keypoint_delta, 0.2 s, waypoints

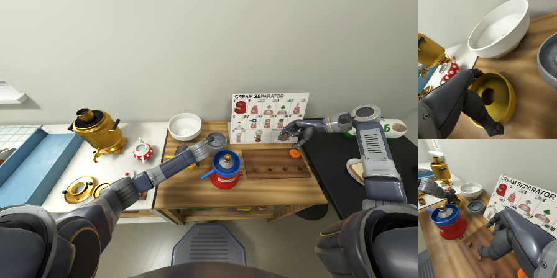R 341 480 362, -49 82 -30, -52 0 85, 32, tips 15 14 124, 15 79 125, 6 44 74, -10 40 66, -21 39 60. L -111 682 394, 1 100 0, 73 0 -68, 96, tips 17 21 118, 21 -118 117, 4 -116 120, -13 -112 119, -28 -109 99. Base. Head 0 52. Camera 712, 0 79 61, 100 0 0

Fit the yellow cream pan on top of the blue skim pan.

R500500500497500503502500496t500500500m500500500r500500500l500500500 L500467501491500493507500508t498489504i500512505m500508502r500502501l500500500 B500500500 E501500
